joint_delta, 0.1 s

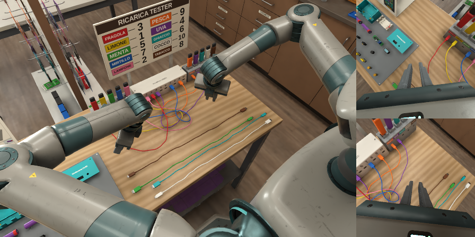R joints 94 32 -108 118 -110 92 -39, 571 -199 111, 24 -30 -92, -80 -60 -1, 19. L joints 93 39 -107 120 -112 92 -44, 571 246 111, 24 31 -92, 80 -61 1, 23. Torso joints 793. Base. Camera 89 318 876, 49 -35 -80, -57 -82 1

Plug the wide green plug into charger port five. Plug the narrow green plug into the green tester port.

R493557501562527541630500 L487493512545543560665500 B500500500
